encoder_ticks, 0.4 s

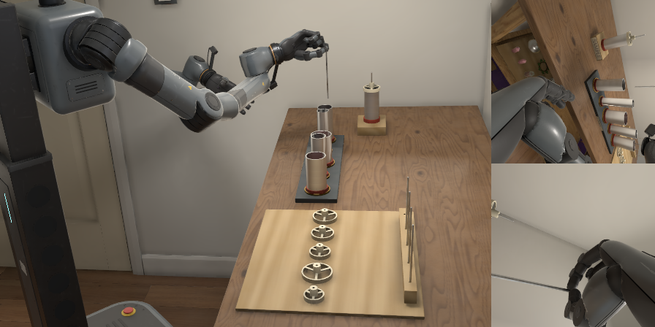R joints 39 17 -33 64 -69 -58 26, 763 -215 313, 48 -88 -1, 82 44 36, 0, tips 17 37 107, 24 50 109, 6 45 64, -14 42 57. L joints 42 34 -49 38 -43 67 -161, 633 95 137, -33 -94 3, -68 26 68, 96, tips 17 13 122, 29 -106 123, 6 -107 125, -18 -107 121. Torso joints 680. Base. Camera -513 -1656 821, 50 76 -41, 81 -58 -8
2494,2246,1668,2779,1260,1387,2348,0,17,37,107,24,50,109,6,45,64,-14,42,57,2528,2430,1491,2486,1562,2809,211,96,17,13,122,29,-106,123,6,-107,125,-18,-107,121,680,0,0,2048

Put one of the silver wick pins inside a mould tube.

2517,2221,1651,2721,1242,1383,2385,0,18,41,106,23,44,104,6,45,64,-14,43,57,2527,2430,1491,2486,1562,2809,211,96,17,13,122,29,-106,123,6,-107,125,-18,-107,121,680,0,0,2048
